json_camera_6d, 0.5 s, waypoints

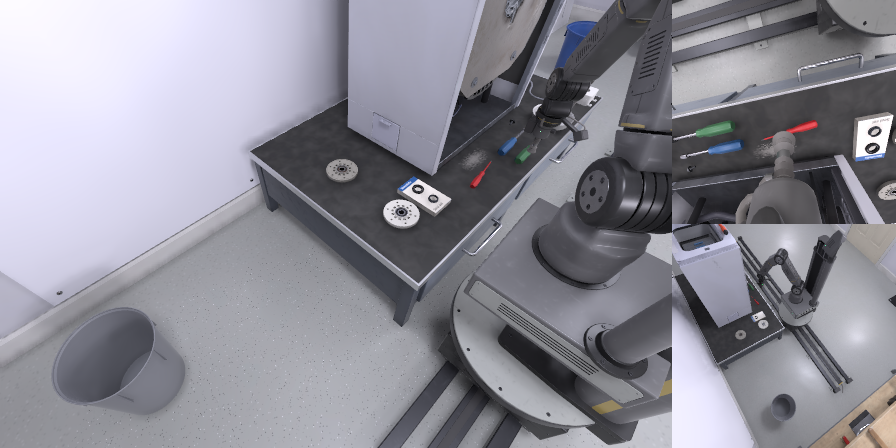R 561 -211 945, 2 63 77, -71 55 -43, 40. Base. Camera 1101, -2 -63 -77
{"arm": {"position": [0.561, -0.211, 0.945], "rotation": [0.702, 0.542, -0.461, -0.711, 0.553, -0.433], "gripper": 0.040}, "base": [0.000, 0.000, 0.000]}

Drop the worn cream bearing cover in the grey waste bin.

{"arm": {"position": [0.563, -0.166, 1.000], "rotation": [0.702, 0.542, -0.461, -0.711, 0.553, -0.433], "gripper": 0.040}, "base": [0.000, 0.000, 0.000]}
